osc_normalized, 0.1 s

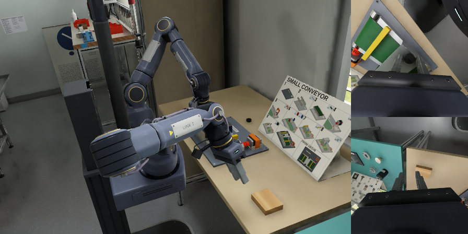R 257 -412 186, 28 -32 -91, -12 93 -36, 32. L 331 54 109, 0 1 -100, -67 74 1, 36. Base. Camera -95 -1020 789, 24 85 -47, 94 -32 -11

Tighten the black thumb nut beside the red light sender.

[0.000, 0.000, 0.000, 0.000, 0.000, 0.000, 0.42, 0.000, 0.000, 0.000, -0.004, -0.004, 0.333, 0.34, 0.000, 0.000, 0.000]
